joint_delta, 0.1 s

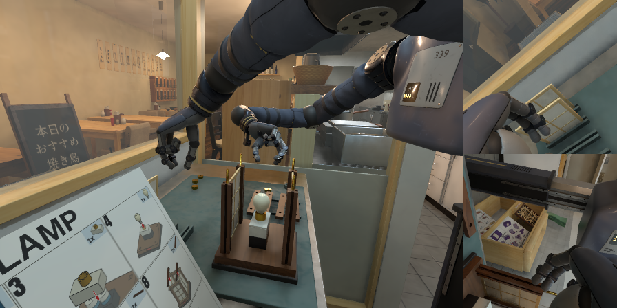R joints 35 51 -41 95 127 -95 -158, 409 -162 198, 12 86 -49, -99 16 3, 36, tips 15 21 124, 24 72 125, 6 73 125, -10 40 66, -21 39 59. L joints 93 17 -103 86 58 -61 70, 624 -7 222, 1 0 -100, -98 20 -1, 20, tips 15 -30 124, 24 -65 126, 6 -64 125, -10 -40 66, -21 -39 59. Torso joints 764. Base. Camera 482 520 380, 4 -97 -24, -100 -5 2

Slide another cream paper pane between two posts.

R499500499499499500498501t500500500i500500500m500500500r500500500l500500500 L480457510359541544402501t500501500i500500500m500500500r500500500l500500500 T502 B500500500
